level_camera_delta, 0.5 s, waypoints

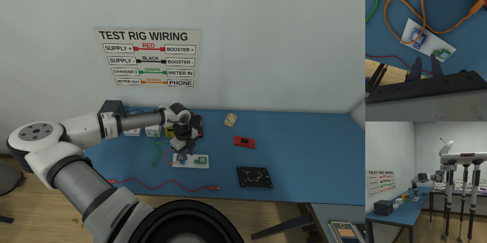R 23 593 344, 15 98 -16, 74 -1 67, 24. Base. Camera 665, 0 74 68, 100 0 0

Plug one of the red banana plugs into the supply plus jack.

R545500424476444465500 B500500500
